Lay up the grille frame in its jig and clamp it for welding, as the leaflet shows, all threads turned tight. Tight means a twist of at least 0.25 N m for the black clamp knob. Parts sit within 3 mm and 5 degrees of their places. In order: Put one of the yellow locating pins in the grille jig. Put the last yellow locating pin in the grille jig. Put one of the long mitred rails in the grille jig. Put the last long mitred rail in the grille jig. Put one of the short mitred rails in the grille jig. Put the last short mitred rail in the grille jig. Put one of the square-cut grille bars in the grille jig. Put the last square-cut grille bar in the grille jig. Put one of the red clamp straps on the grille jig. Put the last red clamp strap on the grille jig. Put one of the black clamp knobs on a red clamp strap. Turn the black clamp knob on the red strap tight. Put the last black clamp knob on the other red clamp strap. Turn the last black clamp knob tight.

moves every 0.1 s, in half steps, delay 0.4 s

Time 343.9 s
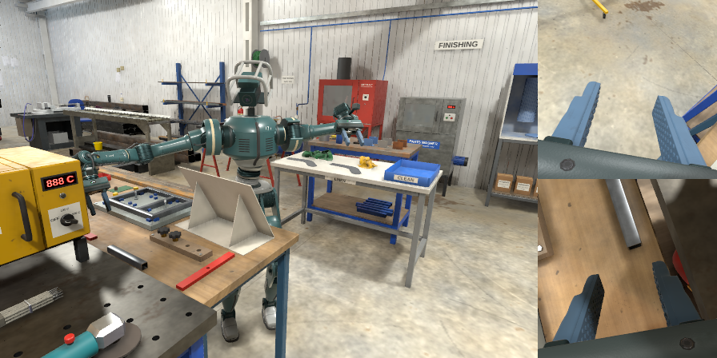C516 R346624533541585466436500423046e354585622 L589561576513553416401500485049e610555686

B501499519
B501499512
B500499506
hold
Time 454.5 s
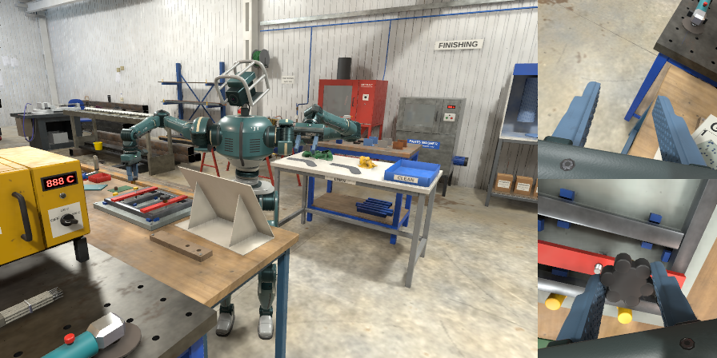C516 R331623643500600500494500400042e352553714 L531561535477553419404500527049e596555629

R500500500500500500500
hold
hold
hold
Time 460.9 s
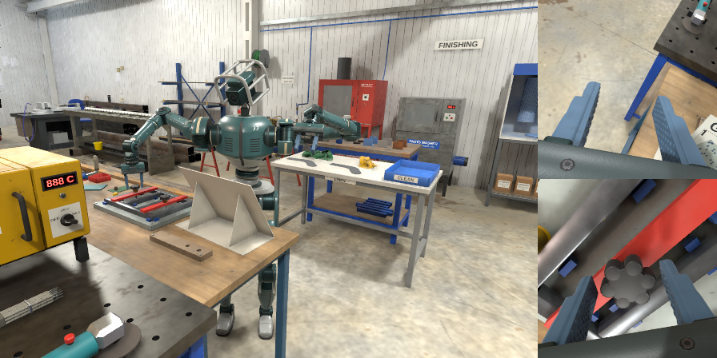C516 R328637653501600501586499551058e353549715 L531561535477553419404500527049e596554629

R500500500498382500500
R500500500498380500500e502506504
R500500500498380502500
R500500500498382502500e500506500
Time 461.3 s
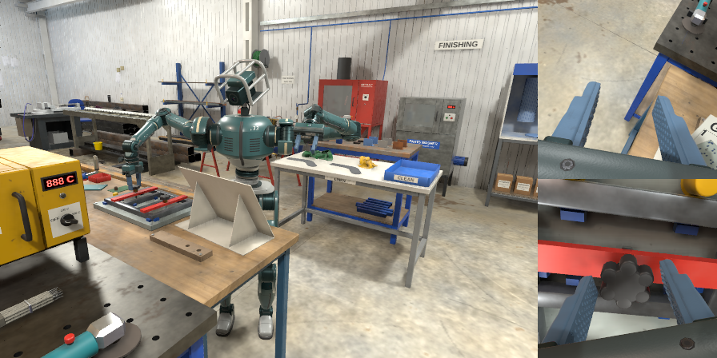C516 R328637653501600501514499599058e353550715 L531561535477553419404500527049e596554629

R498500500500382500500
R498500500498380500500e500508502
R500500500498380500500
R500500502498382502500e502504502
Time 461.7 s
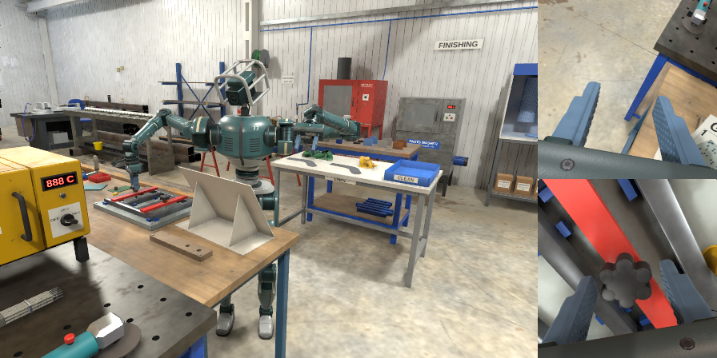C516 R328637653501600501424501566058e354552716 L531561535477553419404500527049e596554629

R500500500498382502500
R500500500498382500500e502506504
R500500500498380500500
R500500500498380502500e500504500
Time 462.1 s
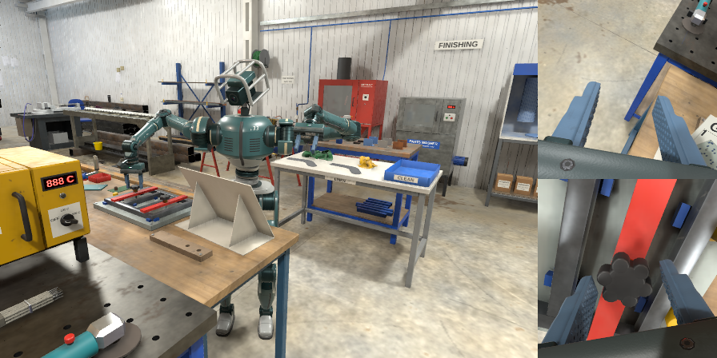C516 R328637653502600501400502494058e353552716 L531561535477553419404500527049e596554629

R500500500500382502500e500506502
R500500500500382500500
R500500500498380500500e500504500
R500500500498380500500
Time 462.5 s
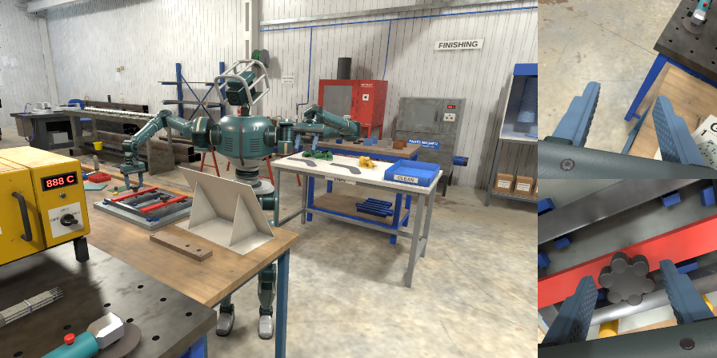C516 R328637653501600500451501413058e354553717 L531561535477553419404500527049e596554629

R500500500498382502500e500504500
R500500500498382502475
R500500500500412500500e500504502
R500500500500458500500
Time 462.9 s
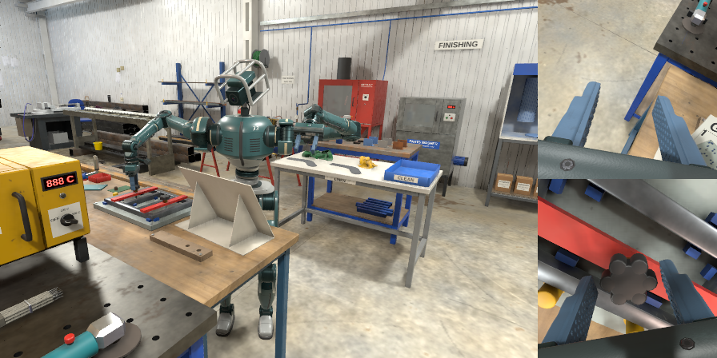C516 R328637653502600500527500404058e354554717 L531561535477554419404500527049e596554629

hold
hold
R498500502502532500500
R498500502502580500500
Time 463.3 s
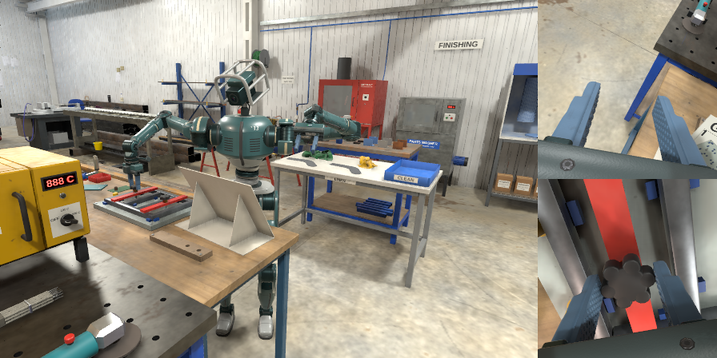C516 R328637653502600501584499445047e354554717 L531561535477553419404500527049e596554629

R498500502502612500500e500498500
R498500502502620500500
R498500504502622498500e502500502
R498500504504622498500
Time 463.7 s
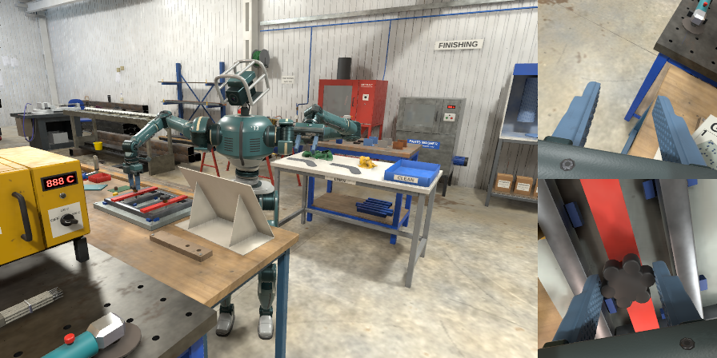C516 R328637653502600500575499434046e354554717 L531561535477553419404500527049e596554629

R498500504504622498500e498498498
R498500504504622500500
R498500504504622498500e497498494
R498500504504622498500
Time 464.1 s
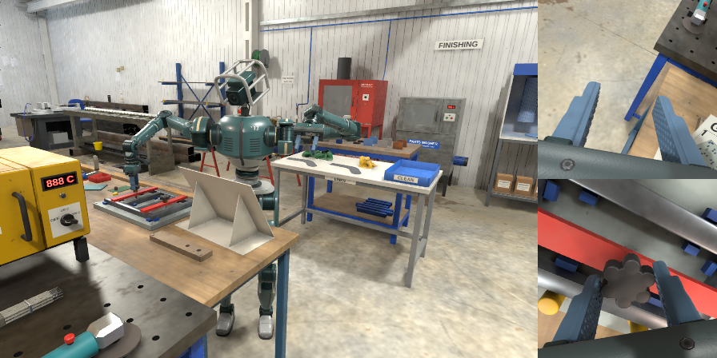C516 R328637652502600500498500400046e354554717 L531561535477554419404500527049e596554629

R498500504504622496500e495498491
R498500504504622496500
R498500504504622496500e495496491
R498500504504622496500e496500496
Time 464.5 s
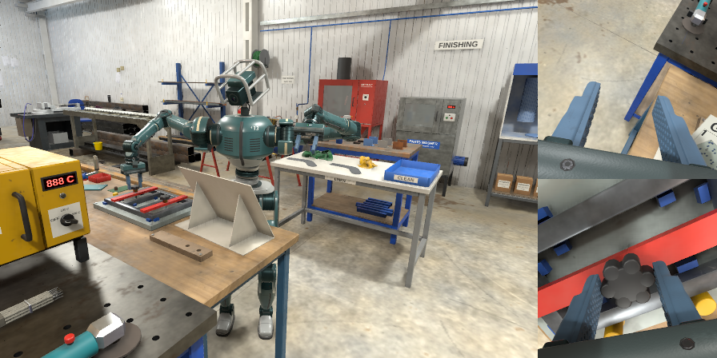C516 R328637652501600499421500439046e354553717 L531561535477554419404500527049e596554629

R498500504502622496500
R498500504502622496500e496500496
R498500504500622496500
R498502504500622496500
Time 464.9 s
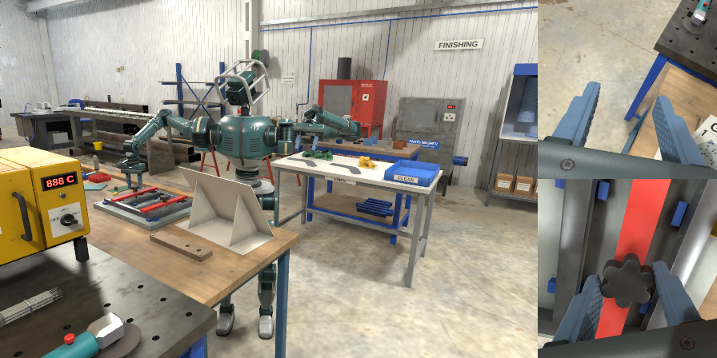C516 R328637652500600500406500533046e354552716 L531561535477554419404500527049e596554629

R498502504500622496500e498498496
R498502502500622498500
R498502502500622498500e502500502
R498502504502622498500
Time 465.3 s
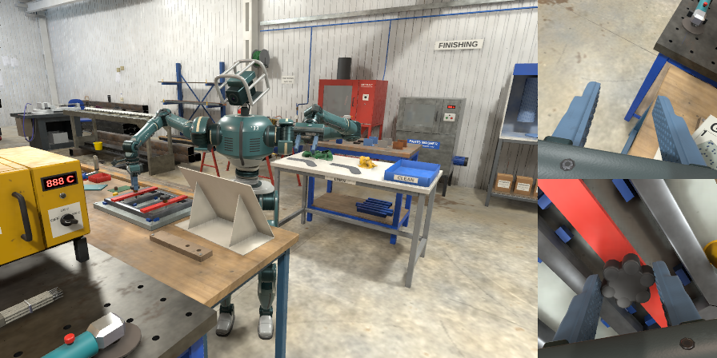C516 R328637653501600501466499594046e353551715 L531561535477553419404500527049e596554629

R498502504502622500500e500496498
R498502504502622500500
R498502502502622498500e500496500
R498502502504622498500
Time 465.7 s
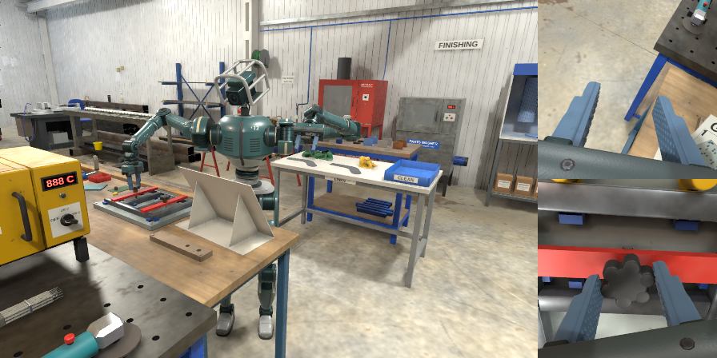C516 R328637653502600500541499591046e353551715 L531561535477554419404500527049e596554629

R498500502504592498500
R498500502502544496500
hold
hold
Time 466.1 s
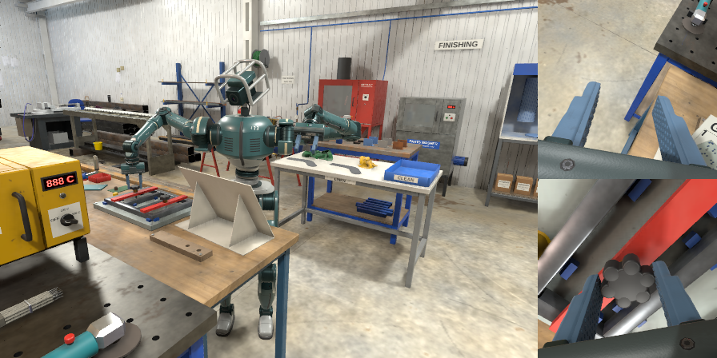C516 R328637653501600500597500526046e354549715 L531561535477553419404500527049e596554629

R500500500500500500500
hold
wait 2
R500500500500500500512
hold
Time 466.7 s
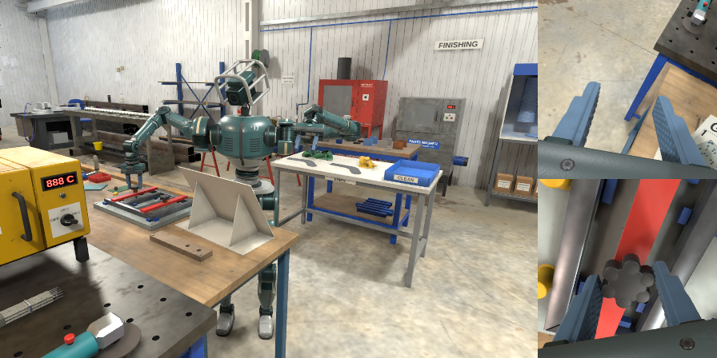C516 R328637653500600500600500497046e353548714 L531561535477553419404500527049e596554629

hold
hold
R500500500500496498500
R498500502500458498500
R498500502500412500500e500506502
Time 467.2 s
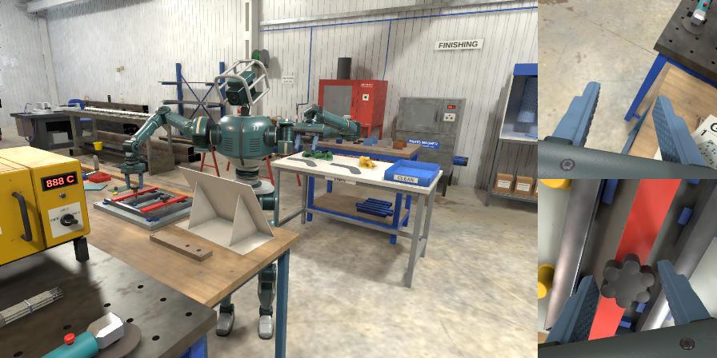C516 R328637653500600500600500497058e353548714 L531561535477553419404500527049e596554629

R498500502500388500500
R500500500498384500500e500508502
R500500500498382500500
R500500500498382502500e502508504
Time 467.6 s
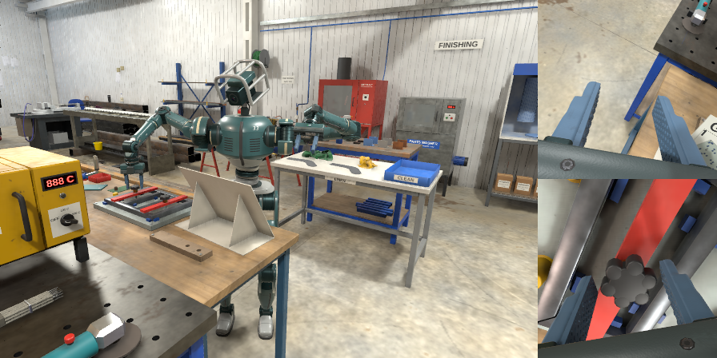C516 R328637653501600501598499519058e353548714 L531561535477553419404500527049e596554629

R500500500498382502500
R500500500498382502500e502508504
R500500500498380500500
R500500500500380500500e500504502
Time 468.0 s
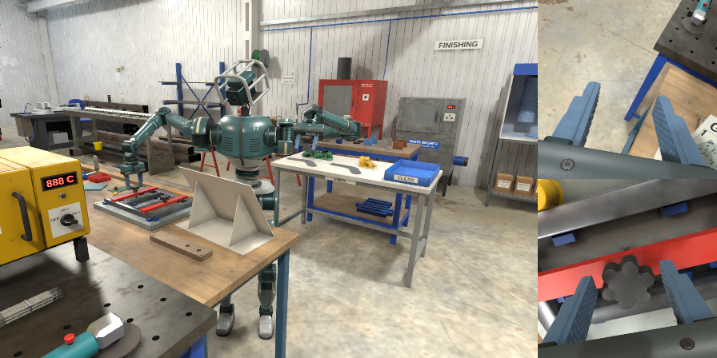C516 R328637653502600501539499592058e353550715 L531561535477553419404500527049e596554629

R500500500500382502500
R500500498498382502500e502506504
R500500500498382500500
R500500500498382500500e500508502
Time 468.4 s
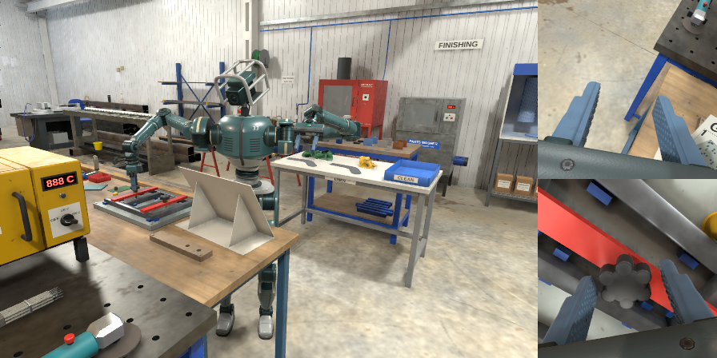C516 R328637653502600501464500593058e353551715 L531561535477553419404500527049e596554629

R500500500498382500500
R500500500498382500500e502504504
R500500502498382502500
R500500500498382502500e500506500
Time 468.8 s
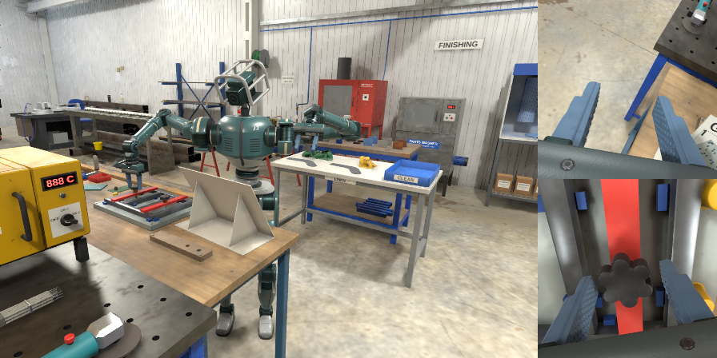C516 R328637653501600501405501531058e353551716 L531561535477553419404500527049e596554629

R500500500500382500500
R500502500500382500500e498506500
R500500500498382500500
R500500500498380500500e502506504
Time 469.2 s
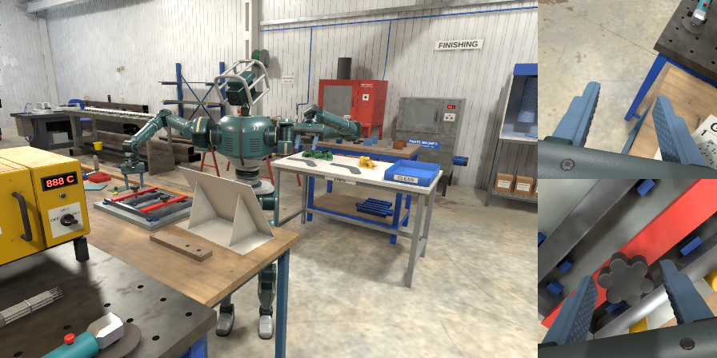C516 R328637653501600500415501447058e354552716 L531561535477554419404500527049e596554629

R498500500498380502500
R500500500498382502500e502502502
R500500500498382500500
R500500500500388500475e500502502
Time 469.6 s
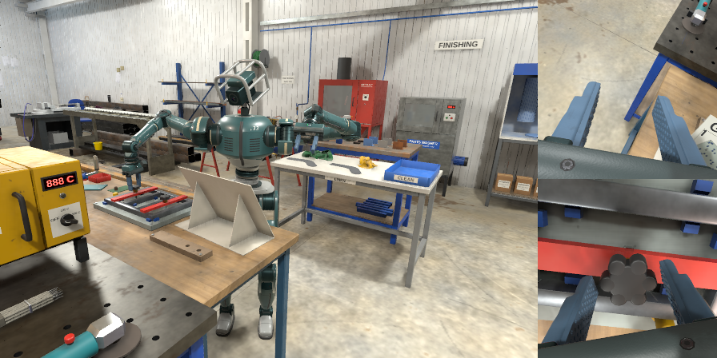C516 R328637653502600501488501401058e353553716 L531561535477553419404500527049e596554629

R500500500500426500500
R500500500500470500500
hold
hold
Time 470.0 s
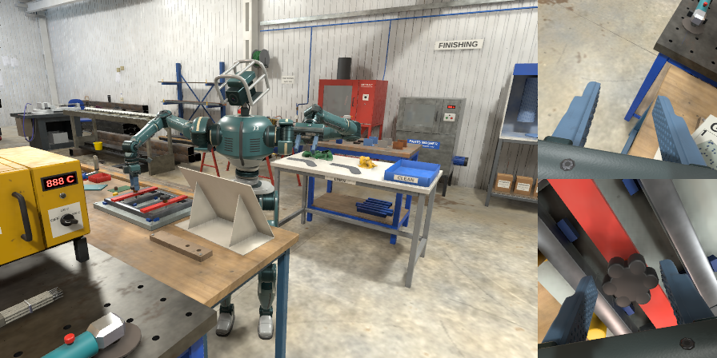C516 R328637653502600501569499427058e354554717 L531561535477553419404500527049e596554629

hold
R498500504500508502500
R498500504502546500500
R498500504502592500500e500502500
R498500504502616500500
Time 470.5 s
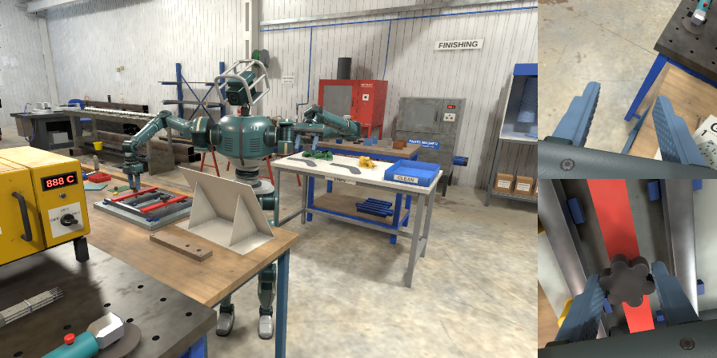C516 R328637652502600500584499445044e353554717 L531561535477553419404500527049e596554629

R498500504502622500500e500498498
R498500504504622498500
R498500504504622498500e498498498
R498500504504622498500
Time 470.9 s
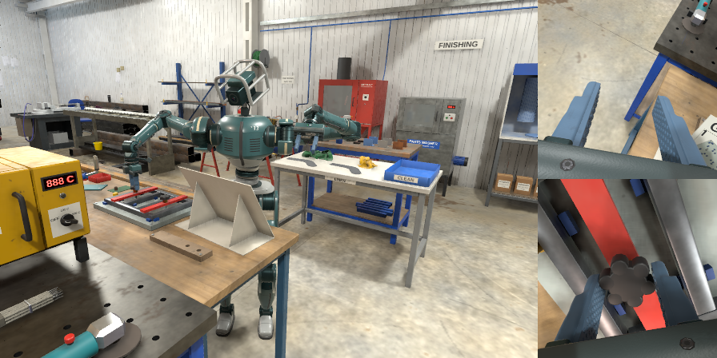C516 R328637652502600500561499421044e354554717 L531561535477553419404500527049e596554629

R498500502504622498500e498496498
R498500502504622498500
R498500502504622498500e498498498
R498500502502622498500
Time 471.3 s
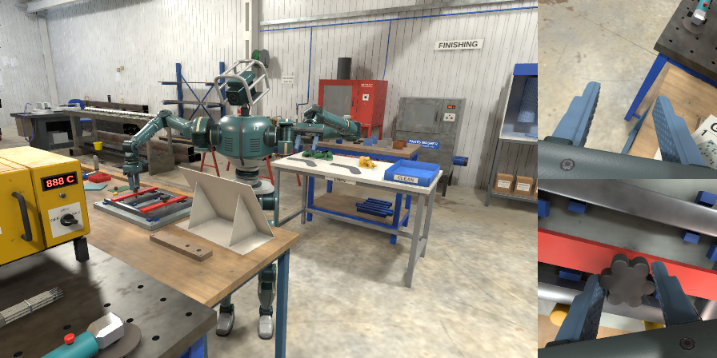C516 R328638653501600500478500402044e354553717 L531561535477553419404500527049e596554629

R498500502502622498500e498498498
R498500502502622498500
R498500500502620498500e498498498
R498500500500620498500
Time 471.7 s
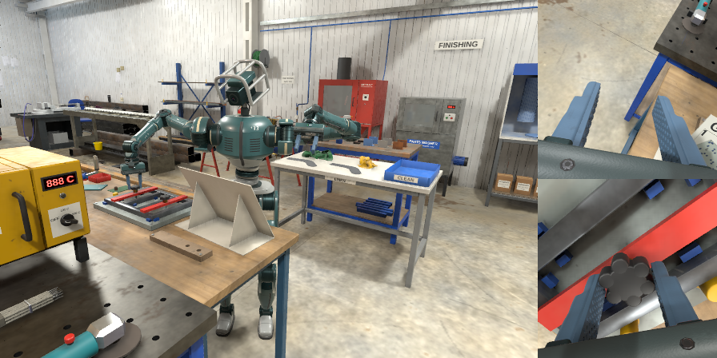C516 R328637653501600500410501456043e354552716 L531561535477553419404500527049e596554629

R496502502500622500500e500498498
R496502502502622500500
R496502502502622500500e500498500
R496502502502622500500
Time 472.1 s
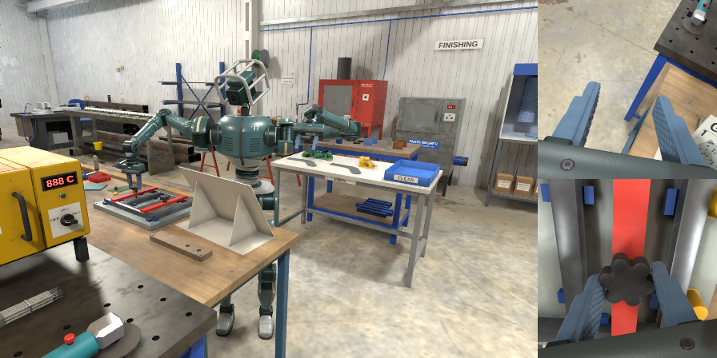C516 R328638653501600501409501541043e353552716 L531561535477553419404500527049e596554629

R496502502502622500500e498496496
R496502502502622498500
R496502504502622498500e498496496
R496502504504622498500
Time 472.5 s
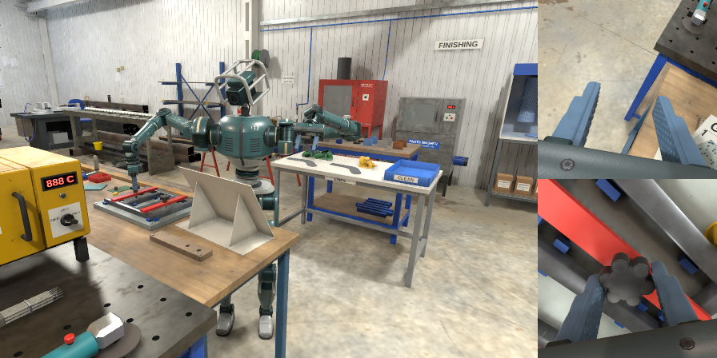C516 R329638653502600500474500597043e353551715 L531561535477553419404500527049e596554629

R496502504504622498500e498496498
R498502504504622498500
R498502504502616498500e498496496
R498502504502576498500
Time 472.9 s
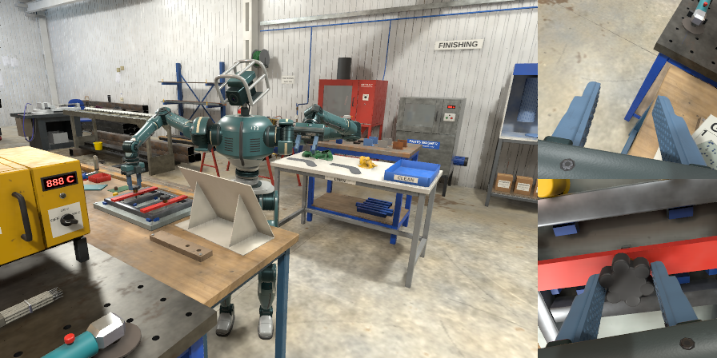C516 R328638652501600500559499581043e353550715 L531561535477553419404500527049e596554629

R498502504502532498500
hold
hold
R500500500500500500500
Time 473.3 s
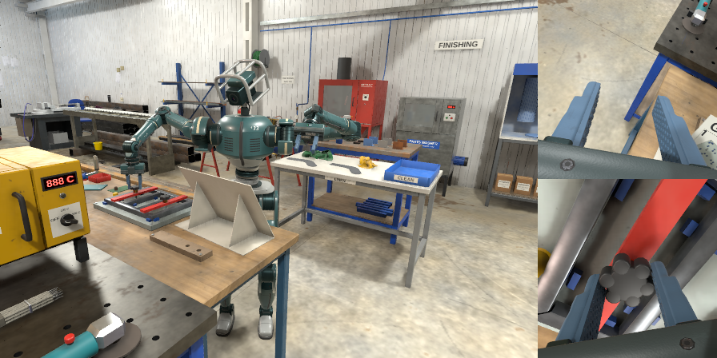C516 R328638652501600500600499500043e353548714 L531561535477553419404500527049e596554629

hold
hold
hold
R500500500500500500516
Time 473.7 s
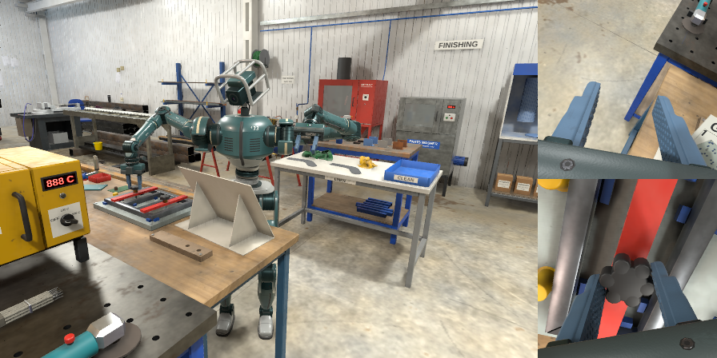C516 R328638652501600501600499494043e353548714 L531561535477553419404500527049e596554629

hold
hold
hold
hold
R498500502500466498500
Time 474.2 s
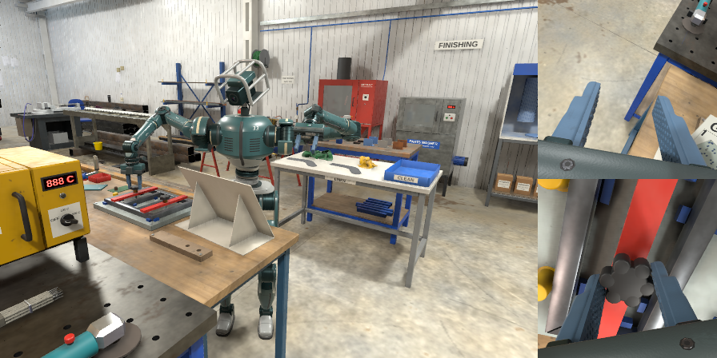C516 R328638652501600501600499494043e353548714 L531561535477553419404500527049e596554629

R498502504500418500500
R498502502498390500500e500508502
R500500500498382500500
R500500500498382500500e501510506
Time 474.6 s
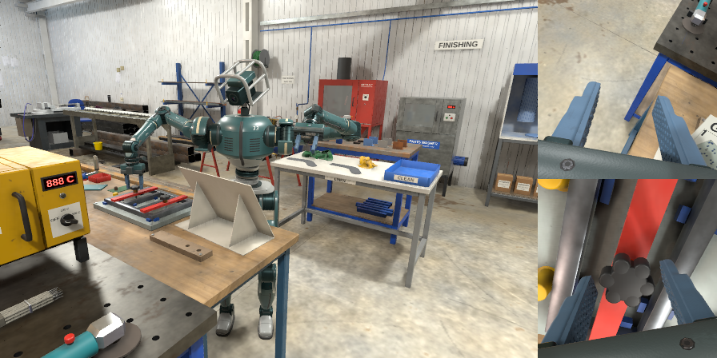C516 R328638652501600501600499494059e353548714 L531561535477553419404500527049e596554629

R500500500498382502500
R500500500498382502500e502506504
R500500500498380502500
R500500500498380500500e500508502
